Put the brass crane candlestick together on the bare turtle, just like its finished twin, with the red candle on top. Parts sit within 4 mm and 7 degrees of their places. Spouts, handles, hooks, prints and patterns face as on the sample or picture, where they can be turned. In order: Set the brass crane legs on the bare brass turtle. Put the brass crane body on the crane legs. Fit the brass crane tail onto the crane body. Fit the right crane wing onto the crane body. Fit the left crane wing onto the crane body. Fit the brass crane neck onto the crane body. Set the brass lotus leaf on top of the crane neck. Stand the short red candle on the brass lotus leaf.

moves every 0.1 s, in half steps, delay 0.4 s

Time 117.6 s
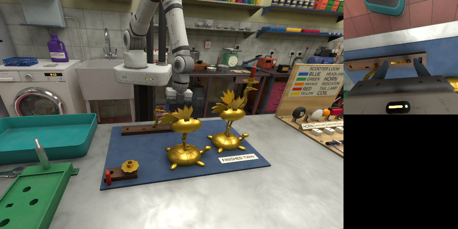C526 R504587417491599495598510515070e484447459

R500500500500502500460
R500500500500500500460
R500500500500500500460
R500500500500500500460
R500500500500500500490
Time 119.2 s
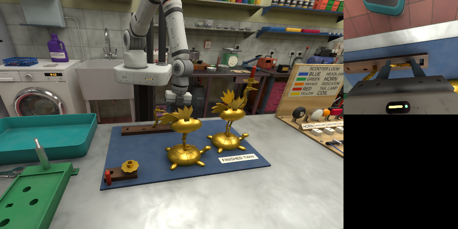C526 R504589417491599495598510515054e484448458

R498424488
R501424472
R501424458
R501430440502502500500
R500438424
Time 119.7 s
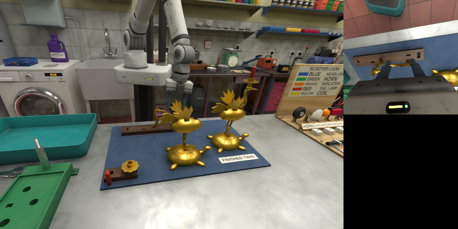C526 R504574417491599495598510515054e480440464

R500446408504502500500
R500452398
R502458396502500500500
R502460398502500500500
R502466402502502500500
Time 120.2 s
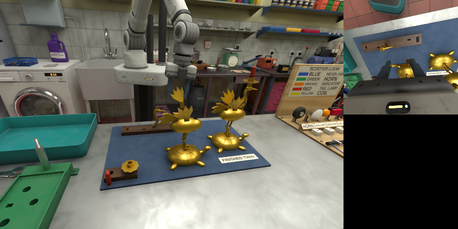C526 R504556402491600496599510514054e474436466

R500474412
R501492442
R501506470500500500500
R502510492
R500504498
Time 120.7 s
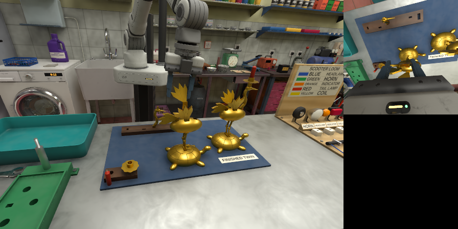C526 R505546375491600500599509513054e474446454

hold
hold
hold
hold
hold
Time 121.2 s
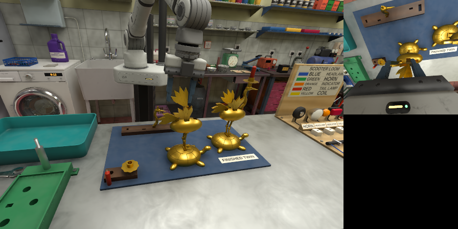C526 R505547369491600500599509513054e474453449

R500506498
R500512496498502500500
R500516496
R500514500
R500514500
R500512500
R500510500
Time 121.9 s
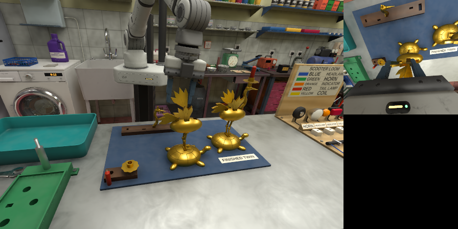C526 R505548369491600499599509512054e474454448

hold
hold
R500516500
R500522500
R500528500
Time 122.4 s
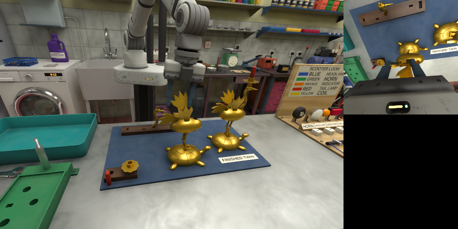C526 R505550369491600498599509512054e475454448

R500532500
R500532500
R500528500
R500522500
hold
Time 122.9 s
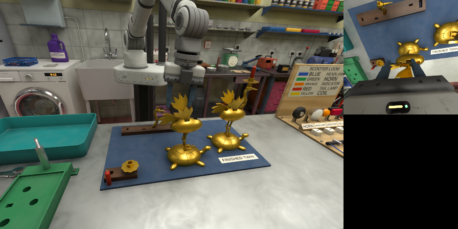C526 R505552369492600498599509512054e475455448

hold
R500514500
R500508500
R500504500
R498500500
R498498500
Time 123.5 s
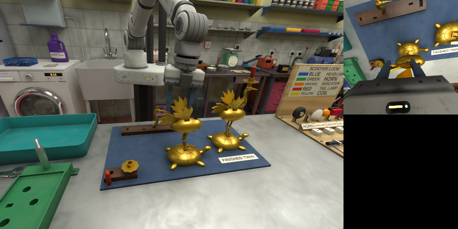C526 R505554369492600498599508512054e475456447

hold
hold
R500500500500500500524
hold
hold
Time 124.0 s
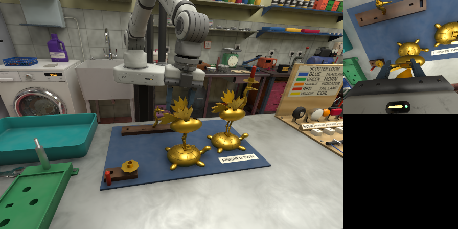C526 R505554369491600499599509512054e475456447

hold
hold
hold
hold
hold
hold
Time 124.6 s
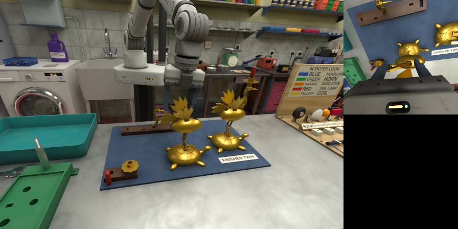C526 R505554369491600499599509512078e475456447

hold
R500488502
R502474502
R504454506500504500500
R506444514500510500460
R505464538498532498460
R503494566496554498460
R498518582494568498463
R494526584494572496500
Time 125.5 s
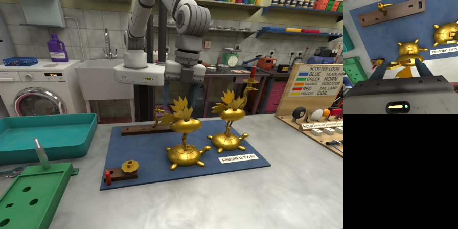C526 R505549369491600499599509511078e475454448

R482532580496572496500
R470532573496572496500
R457532565496574496500
R447530557496574496500
R437532549498572496500
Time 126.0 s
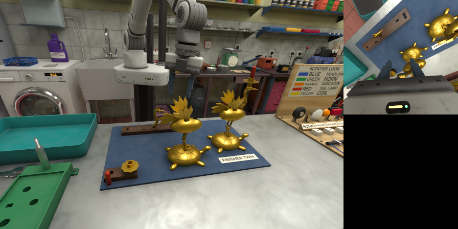C526 R505548385492600499593507465047e473442458

R433534543498568498500
R439534535498556498500
R455534527498544498500
R474532515500526500500
R490526506500510500500
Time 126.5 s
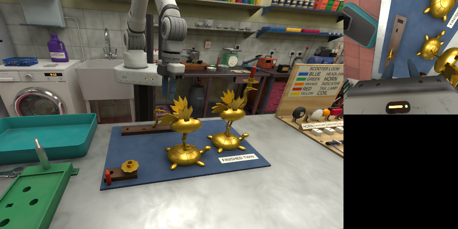C526 R494556402495600499553502415037e468434465

R498516500
hold
hold
hold
hold
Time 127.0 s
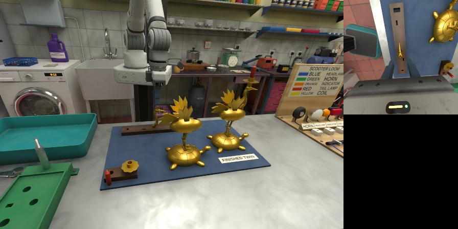C526 R484564408496600500522500402037e464433464

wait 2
R500510502
R498524502500498502500
R498544500
R498556498
R498564498
R498560498
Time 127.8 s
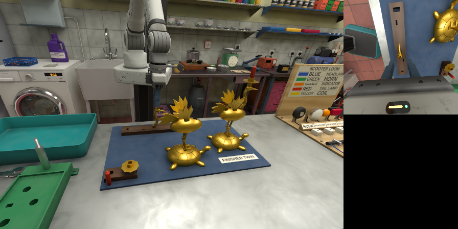C526 R484566408496600499522500402037e464434463

R498546500
R498530500
R500514502
hold
hold
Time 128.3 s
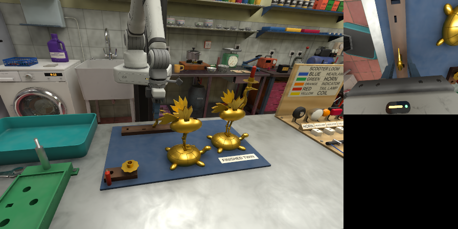C526 R483581408495600499523501403037e467442455

R498498500500500500463
hold
R500500500
hold
hold
hold
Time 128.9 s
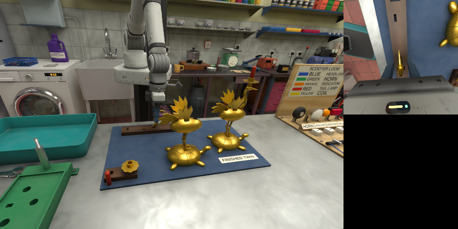C526 R483584408495600499523500403037e468445453

hold
hold
hold
hold
R500488500
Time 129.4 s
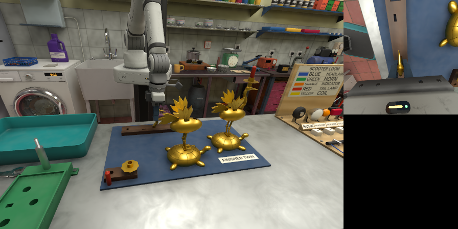C526 R483584408495600499523500403013e468445453

R502476500
R516460498
R534450497
R558446493500500498500
R572448491502502496500
R582450490
R588450488500502496500
R588446480
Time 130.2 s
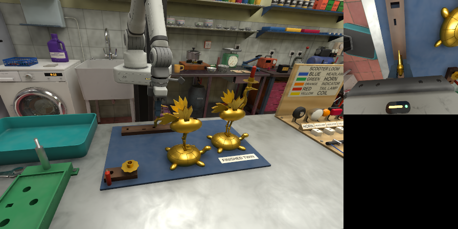C526 R486577407495600499523501403013e469441457

R581442468500500496500
R567440449502502494500
R553440437
R534440423500502496500
R518442414500502496500
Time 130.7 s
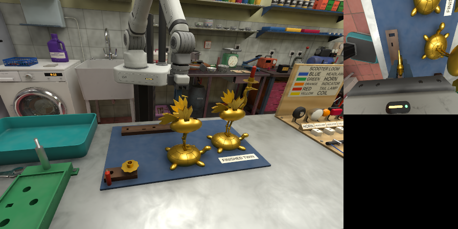C526 R507563404497600500521501402013e475439462

R506448410500502496500
R500454410
R498460416500500498500
R497468428500500496500
R497488452
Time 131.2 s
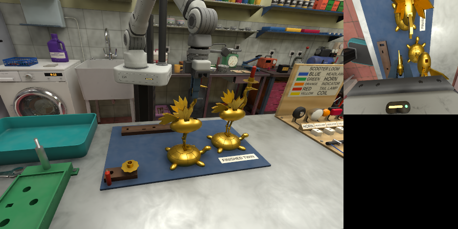C526 R519548386501600501520501402013e478445458

R498506476
hold
hold
R500498500
hold
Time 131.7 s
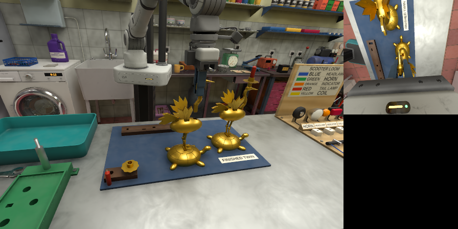C526 R519540367504600502519501402013e478457447

hold
hold
hold
R500508500
R500518498
R500522498
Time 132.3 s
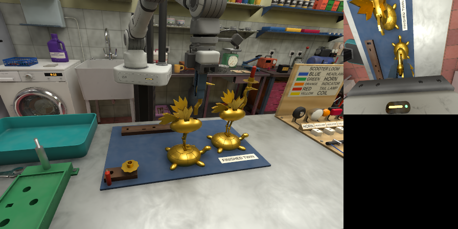C526 R519541366503600502519501402013e478459446

R500520498
R502516500500500502500
R504514502500500504500
hold
hold
hold
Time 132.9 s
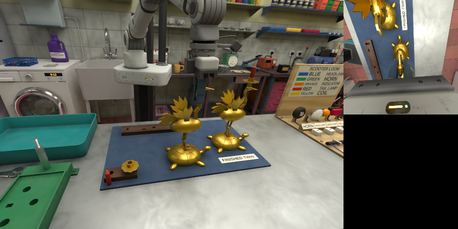C526 R519545365503600502519501402013e478460445

R502506500498500504500
R504510500498500506500
R508514502498500510500
R508516502498500510500
R506520500498500508500
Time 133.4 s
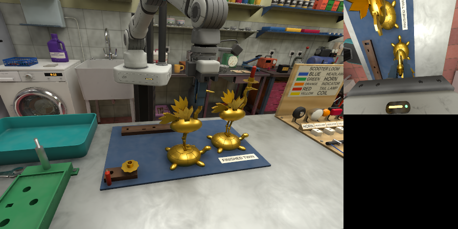C526 R520546365502600501519501402013e479462445

R502522500
R498522500
R498520500
hold
hold
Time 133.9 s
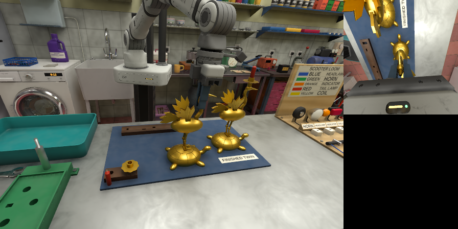C526 R521550366495600499519501402013e482464445

R496518498
hold
R496516498
R496508500502500500500
R496500500502500498500
R496496500502498492500
R496494500502498488500
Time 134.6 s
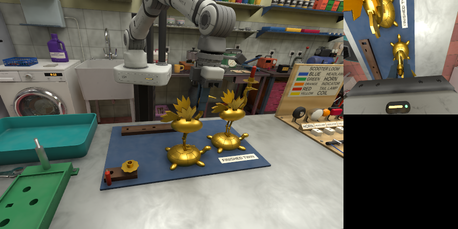C526 R521551366495600499519500402013e482465445

hold
hold
hold
hold
hold
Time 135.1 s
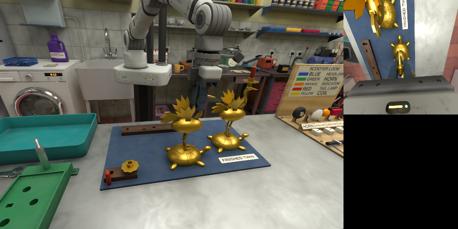C526 R521550366500600501520501402013e480463445

R500498502498500500526
hold
hold
hold
hold
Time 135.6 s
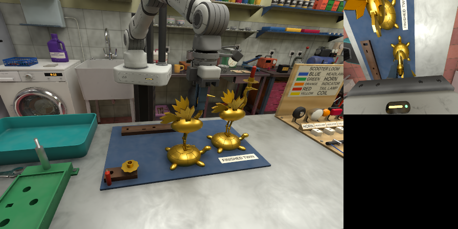C526 R521550366501600501520501402013e480463445

hold
hold
hold
hold
hold
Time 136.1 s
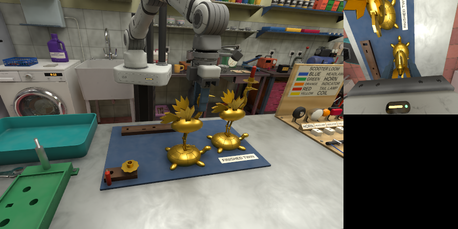C526 R521550366501600500520500402039e480462445

R500486500
R500470500
R498444500
R492430500502500500500
R462446485502504500500
R431480469500510500500
R409514458500514500500
R405534456500514502500
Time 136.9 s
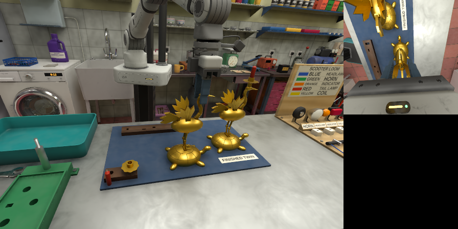C526 R521542366501600500520500402039e480460446

R405544458500516502500
R405546456500516502500
R403546456500516502500
R407550458500514502500
R415558462500512502500
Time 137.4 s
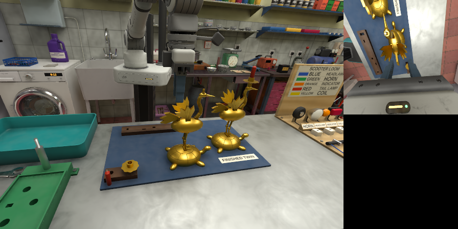C526 R501541357500600501510501401039e471460443

R427568467498512502500
R443580475498510500500
R460588481500506500500
R476590490
R490586494
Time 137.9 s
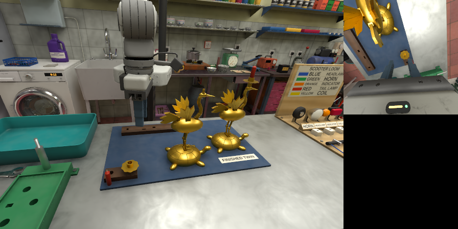C526 R477555347499600501497501400039e460469435

R498564498
R500540500
R500518500498502500500
hold
hold
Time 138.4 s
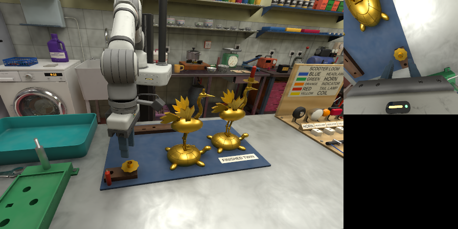C526 R470578343499600501493501400039e456483429

hold
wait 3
R500506502
R502516502
R502530502
R502538500500498500500
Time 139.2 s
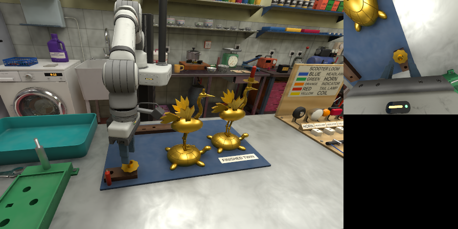C526 R470581343499600501492501400039e456486428

R500534500
R500522500
hold
hold
R500498500500500500461
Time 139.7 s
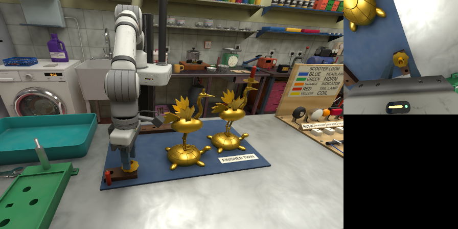C526 R470588343499600501493501400039e457489427

hold
hold
hold
hold
hold
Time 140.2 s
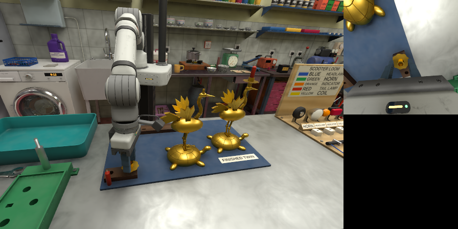C526 R470590343499600501493501400039e457492427

hold
hold
R500486500
R500470500
R500450502
R500436502
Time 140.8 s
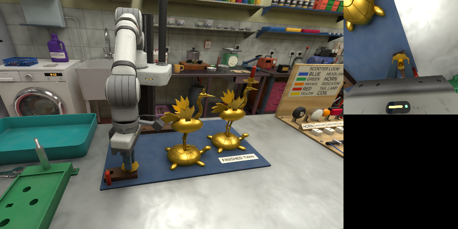C526 R470590343499600501493501400017e457492427

R502426502
R504424504
R510422506
R516418508500502500500
R526418513
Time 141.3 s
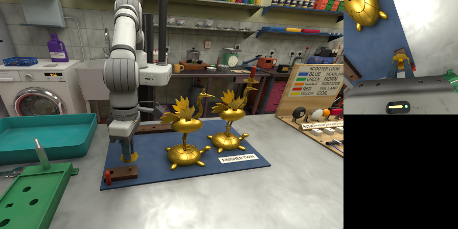C526 R470579343499600501493501400017e456485428

R538418517
R552420523502502500500
R563424527
R577432534500502500500
R587438538500504498500
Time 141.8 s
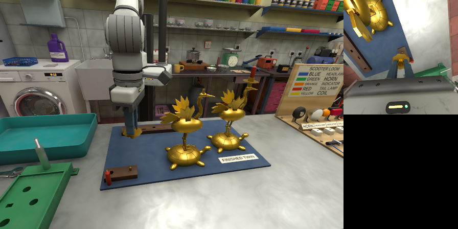C526 R474558345499600501492500400017e457473432

R591442542
R591442542500504498500
R593442542500504500500
R591444540502504500500
R587452538
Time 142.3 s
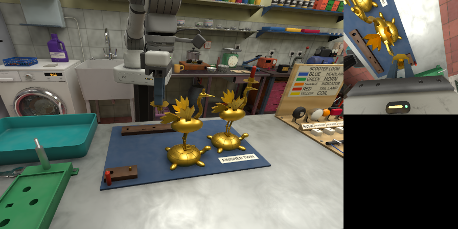C526 R493540353500600501490501401017e465462439

R577462534500502498500
R552482523500502498500
R526502513
R508510504
hold
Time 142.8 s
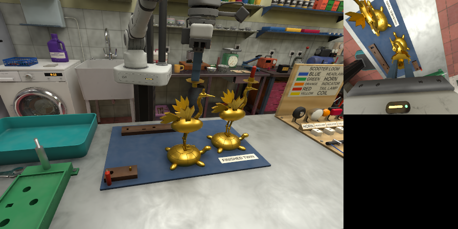C526 R517526363499600502487502401017e476458446

hold
R500500500
hold
hold
hold
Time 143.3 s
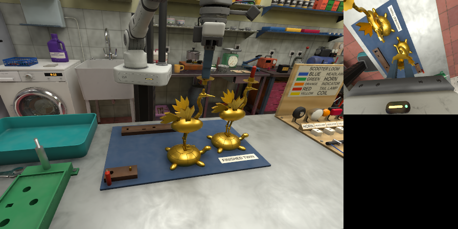C526 R522526366500600502486502401017e479458448

R500508502498502502500
R500518500498504502500
R502520500
R500518500
R500516500
